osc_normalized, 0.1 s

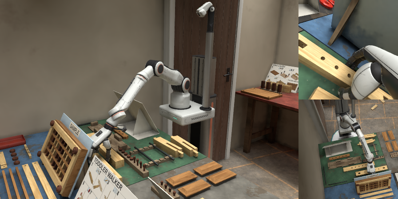R 827 229 796, 0 0 -100, 100 1 0, 72, tips 21 20 176, 34 113 178, 9 113 178, -14 57 94, -31 56 85. Base. Camera 1351 1583 1595, -52 -81 -29, -84 54 0

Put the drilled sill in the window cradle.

[0.000, 0.000, 0.000, 0.000, 0.000, 0.000, 0.04, 0.000, 0.016, 0.000, 0.000, -0.020, -0.001, 0.000, -0.016, 0.000, 0.000, 0.000, 0.000, 0.000, 0.000, 0.000, 0.000, 0.000, 0.000]
